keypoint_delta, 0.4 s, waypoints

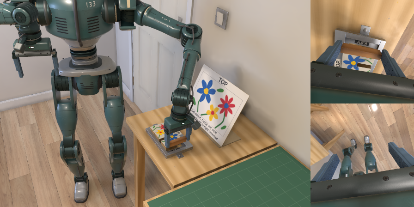R -397 518 908, 0 100 0, -99 0 -16, 110. L 112 804 881, 1 100 0, -88 1 -47, 86. Base. Camera 1666, 2 58 82, 100 -3 0

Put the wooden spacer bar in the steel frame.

R500500500 L501505499511501507490501492 B500500500
